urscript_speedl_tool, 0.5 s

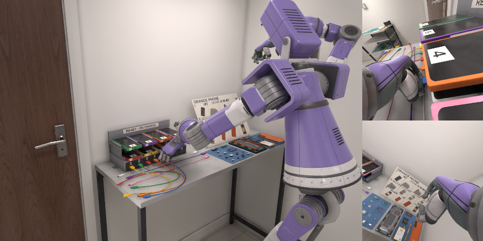R 434 95 1483, 0 100 0, -63 0 77, 11, tips 17 28 106, 17 66 108, 6 43 74, -10 40 66. L -79 569 1256, -26 94 23, 63 -1 78, 0, tips 14 -41 103, 19 -55 107, 6 -43 68, -10 -40 60. Base. Camera 1428, 0 27 96, 100 -1 0

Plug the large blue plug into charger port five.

speedl(in_tool([0.000, 0.000, 0.000, 0.00, 0.00, 0.00]), a=5) # right
rq_move(224) # right
set_thumb([0.000, 0.000, 0.000]) # right
set_index([0.000, 0.000, 0.000]) # right
set_middle([0.000, 0.000, 0.000]) # right
set_ring([0.000, 0.000, 0.000]) # right
speedl(in_tool([-0.008, -0.001, -0.002, -0.03, -0.01, 0.07]), a=5) # left
rq_move(254) # left
set_thumb([-0.001, 0.011, 0.006]) # left
set_index([-0.001, -0.012, 0.004]) # left
set_middle([0.000, -0.001, -0.001]) # left
set_ring([0.000, 0.000, 0.004]) # left
set_base([0.000, 0.000, 0.000])
